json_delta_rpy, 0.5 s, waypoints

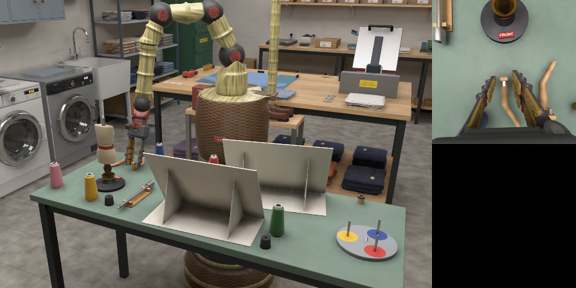R 369 -376 45, 34 -3 -94, -10 -99 -1, 40. Base. Camera 1934 560 805, -89 -30 -35, -32 95 1

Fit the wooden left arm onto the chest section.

{"arm": {"position": {"x": 2.1, "y": -0.8, "z": -14.1}, "rotation": {"roll": -0.3, "pitch": -0.3, "yaw": -0.1}}, "base": {"forward": 0.1, "left": 0.1, "turn_left": 0.0}}
